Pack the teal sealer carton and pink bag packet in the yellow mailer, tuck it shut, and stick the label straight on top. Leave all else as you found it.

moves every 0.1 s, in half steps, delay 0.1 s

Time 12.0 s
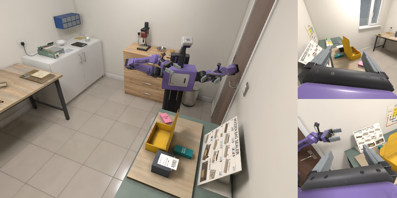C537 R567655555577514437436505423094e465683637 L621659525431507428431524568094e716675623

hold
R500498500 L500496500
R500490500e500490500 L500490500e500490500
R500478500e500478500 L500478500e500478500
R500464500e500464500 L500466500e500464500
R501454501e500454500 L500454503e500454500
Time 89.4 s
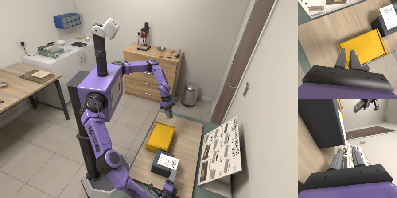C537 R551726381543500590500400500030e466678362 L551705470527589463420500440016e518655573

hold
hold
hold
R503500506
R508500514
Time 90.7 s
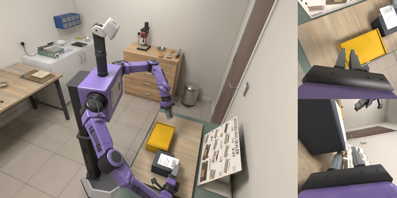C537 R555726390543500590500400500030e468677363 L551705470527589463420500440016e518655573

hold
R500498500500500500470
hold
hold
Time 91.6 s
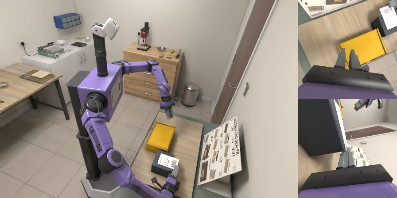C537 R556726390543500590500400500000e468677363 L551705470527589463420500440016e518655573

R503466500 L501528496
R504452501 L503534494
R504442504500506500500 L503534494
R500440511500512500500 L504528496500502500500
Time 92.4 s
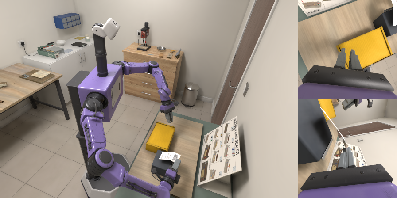C537 R556713394553500585500400500000e457667355 L552712469527589463419500441016e518658571

R462484562500556500500
R461490557500554500500
R460496553500548500500
R460498550500546500500
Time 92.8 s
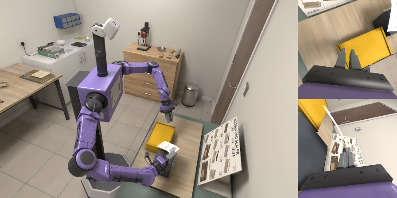C537 R551709403576499564499400500000e441662351 L552712469527589463419500441016e518658571

R458502549500544500500
R456504549500546500500
R451508550500550500500
R447510554500554500500
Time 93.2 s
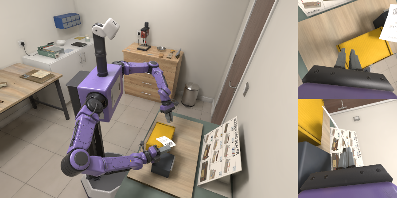C537 R544709412590499543499400499000e436662351 L552712469527589463419500441016e518658571

R447516560499560501500e539570517
R448522567499566501500e560610536
R457526576500570503500
R465526584500572503500
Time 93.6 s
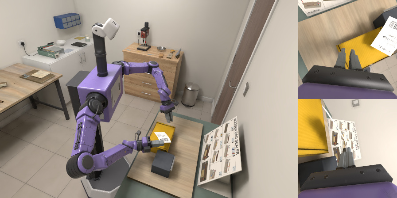C537 R535710421599499512499400499000e441671353 L552712469527589463419500441016e518658571

R475524589499570501500e562692635
R483520586499564501500e529684659
R491514571500552500500e497648651
R494506551500538500500e481602621
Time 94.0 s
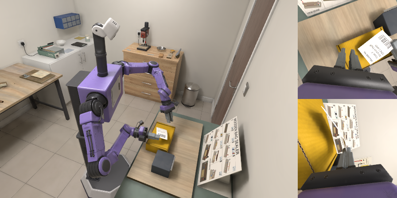C537 R531715435596500474500400500000e452700371 L552712469527589463419500441016e519658571

R497502528500522500500e483556575
R498502513
hold
hold
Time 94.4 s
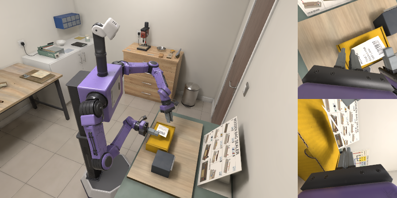C537 R530715442590500457500400500000e450714387 L552712469527589463419500441016e518658571

hold
hold
R500504500 L494504494
R500510500 L486508486
R501520499 L475518471
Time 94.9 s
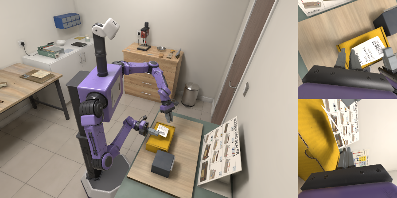C537 R530716442590500457500400500000e450714387 L552712469527589463419500441016e519658571

R501528499 L465524461
R500534497 L462536456
R499536499e486508508 L464544457
R500530500e483508508 L471550467
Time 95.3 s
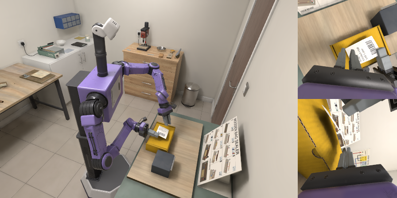C537 R530720442590500457500400500000e449714388 L547716464527589463419500441016e520660567

R500522500e481510510 L480552480
L490546490
R500506500 L497540497
L499528499
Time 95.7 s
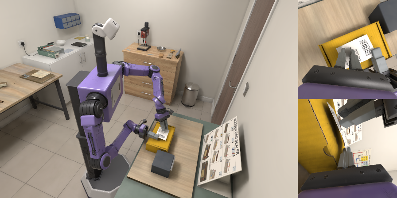C537 R530724442590500457500400500000e447715389 L543724459527589463419500441016e521664562

R500500500500500500512 L500520500
R500496500
R500496500
R496498501
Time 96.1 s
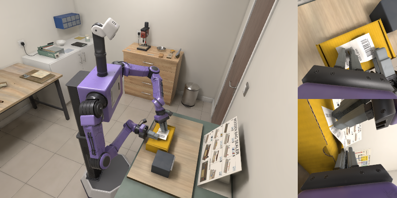C537 R530723442590500457500400500011e447715389 L543727459528589463419500441017e520665562

R489498506
R474498511 L500508500
R460498516 L499502499
R453498512 L496492493
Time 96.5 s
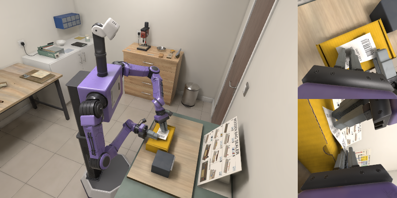C537 R528723443590500457500400500012e446716389 L543727459528589463419501441016e520665562

R453496504 L492482483
R455490485 L488476470
R459484470 L486480463
R468484459 L486496463
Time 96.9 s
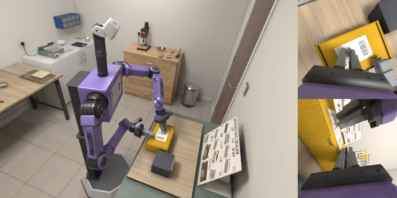C537 R521722444591500457500400500012e441716389 L542725457527589463419500441016e521664560

R478484454 L489510466
R486488460 L490522476
R492490472 L495526486
R493496484 L496522493
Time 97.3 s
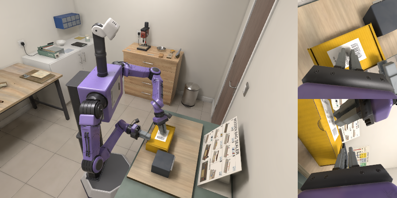C537 R516720437591500458500400500012e437712382 L540725451527589463419500441016e522665555

L497516497
R499500499 L499514499
hold
L499508499
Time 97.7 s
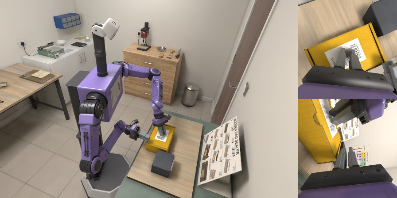C537 R515719435590500457500400500012e437711380 L540727451528589463419501441017e522666554

L499502496
L496492490
L492482480
L490476470
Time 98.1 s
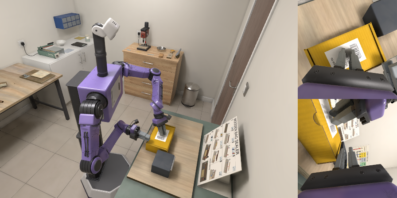C537 R516719435590500457500400500012e437711380 L540727450527589464419500441016e522665553

L486480463
L486496463e502504465
L486510466e499514467
L492522477
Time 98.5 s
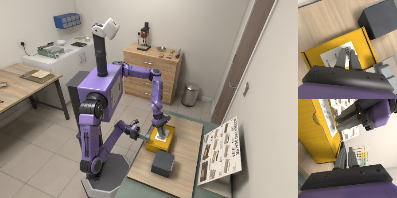C537 R516719435590500457500400500012e437711380 L538724445527589463419500441016e523664548

L495524486
L497524494
L497516497
L499514499
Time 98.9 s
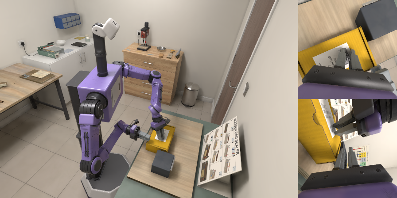C537 R516719435590500457500400500012e437711380 L536727442527589463419500441017e522667545

hold
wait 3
R503502497
hold
R504502496
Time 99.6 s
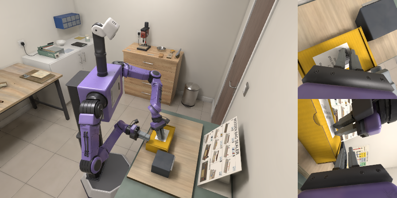C537 R515719435590500457500400500012e437711380 L536727442528589463419501441017e522667545

hold
hold
R501500499
hold
R502498493500500500506 L499508499
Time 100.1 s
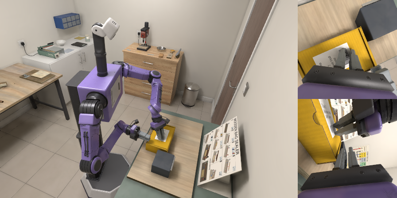C537 R516719435590500457500400500012e437711380 L536727442528589463419501441017e522667545

R502494482 L499500499
R502488462500500500521 L500484506500500503506
R501478438 L500464517
R500472419500500500516 L502440534500500500520
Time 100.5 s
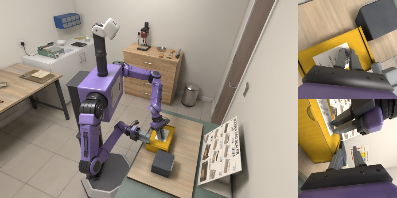C537 R516718431590500457500400500034e436710378 L536726442527589463419500441023e522666545

R498466409 L501426555
R500470417500500500506 L505420574500500500519
R501476435 L506420589
R501486458 L506426592501500501513
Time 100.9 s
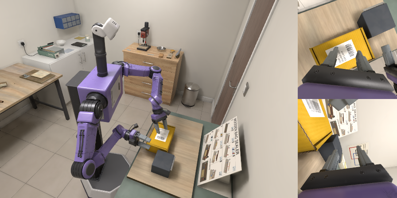C537 R516713417591500458500400500057e433698366 L537714451527589463419500441057e523660553

R500492480500502500500 L505432588
L503444572501500501505
L502460554
L502474534
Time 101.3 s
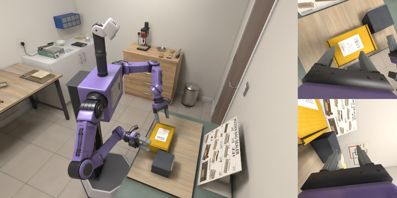C537 R516711413590500457500400500057e432693362 L538703465527589463419500441075e520654567

hold
hold
hold
hold
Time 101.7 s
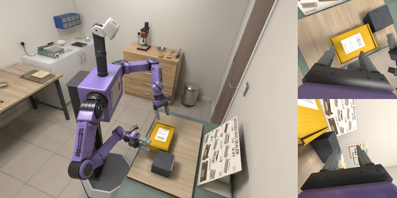C537 R516711413590500457500400500057e432693363 L538701468527589464419500441075e519652571

hold
hold
R499500501
hold
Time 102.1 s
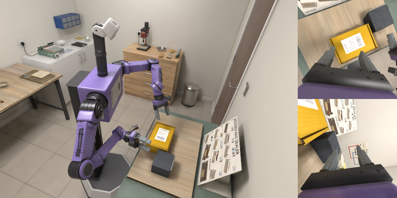C537 R516712413590500457500400500057e432693363 L538701468527589464419500441075e519652571

hold
R499500501
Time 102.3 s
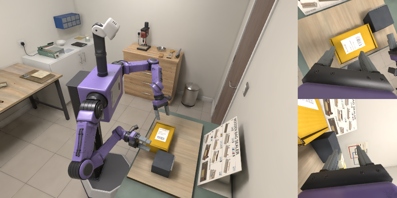C537 R516712414590500457500400500057e432693363 L538701468527589464419500441075e519652571

done
